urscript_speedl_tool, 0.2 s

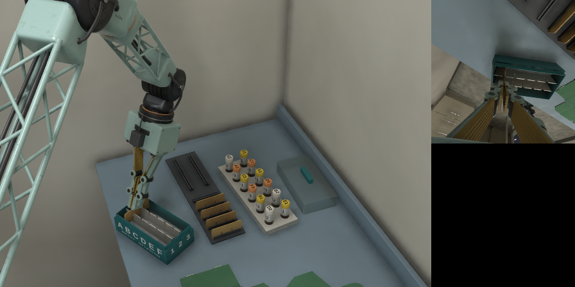R -245 1068 1079, -28 90 -33, 77 0 -64, 1. Base. Camera 1165, -2 63 78, 100 3 0

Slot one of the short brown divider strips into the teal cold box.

speedl(in_tool([0.024, -0.001, 0.050, 0.00, 0.00, 0.00]), a=5)
rq_move(255)
set_base([0.000, 0.000, 0.00])
